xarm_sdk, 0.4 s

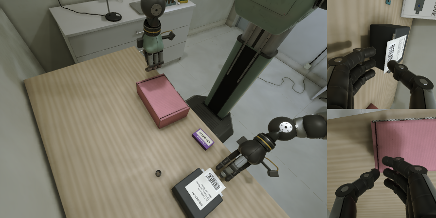R 558 -144 176, 0 -1 -100, 12 99 -1, 5, tips 0 -12 145, 23 10 146, 0 11 147, -23 10 146. L 600 346 84, 82 -6 -56, 56 -4 83, 20, tips 0 20 145, 23 -19 146, 0 -18 147, -23 -18 146. Base. Camera 880 279 625, -41 -39 -82, -78 62 10
right.set_servo_cartesian([558.3, -143.8, 176.2, -179.6, 0.0, 173.1])
right.set_gripper_position(33)
right.move_thumb(0.0, -11.9, 144.8)
right.move_index(23.0, 10.1, 146.5)
right.move_middle(0.0, 10.7, 146.6)
right.move_ring(-23.0, 10.2, 146.3)
left.set_servo_cartesian([599.7, 346.0, 83.6, 124.4, 0.1, 85.7])
left.set_gripper_position(134)
left.move_thumb(0.0, 19.8, 144.5)
left.move_index(23.0, -18.7, 146.3)
left.move_middle(0.0, -17.7, 146.7)
left.move_ring(-23.0, -17.8, 146.4)
base.move(0.0, 0.0, 0.0)

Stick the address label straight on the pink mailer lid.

right.set_servo_cartesian([557.8, -143.7, 176.5, -179.6, 0.0, 173.1])
right.set_gripper_position(36)
right.move_thumb(0.0, -12.2, 145.3)
right.move_index(23.0, 10.6, 146.8)
right.move_middle(0.0, 10.7, 146.9)
right.move_ring(-23.0, 10.2, 146.6)
left.set_servo_cartesian([626.9, 342.9, 77.8, 124.4, 0.1, 85.7])
left.set_gripper_position(94)
left.move_thumb(0.0, 16.5, 144.4)
left.move_index(23.0, -15.2, 145.9)
left.move_middle(0.0, -15.1, 146.2)
left.move_ring(-23.0, -14.9, 146.1)
base.move(0.1, -0.1, 0.0)
